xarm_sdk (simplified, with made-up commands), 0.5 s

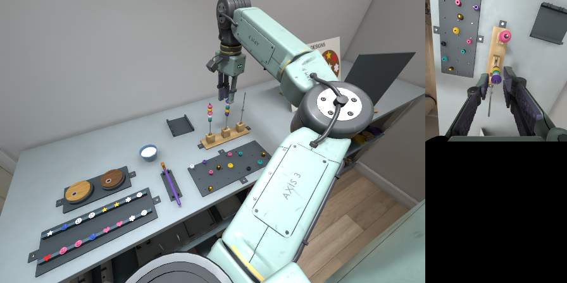R 694 -342 199, 0 0 -100, 98 20 0, 25. Base. Head -28 45. Camera 228 -38 524, 63 -33 -71, -46 -89 0
arm.set_servo_cartesian([694.1, -341.7, 198.6, 179.8, 0.1, 101.5])
arm.set_gripper_position(180)
base.move(0.0, 0.0, 0.0)
head.move(-27.6, 45.0)

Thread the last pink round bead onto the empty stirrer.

arm.set_servo_cartesian([624.4, -303.3, 199.0, 180.1, 0.2, 87.7])
base.move(-0.1, -0.2, 0.0)
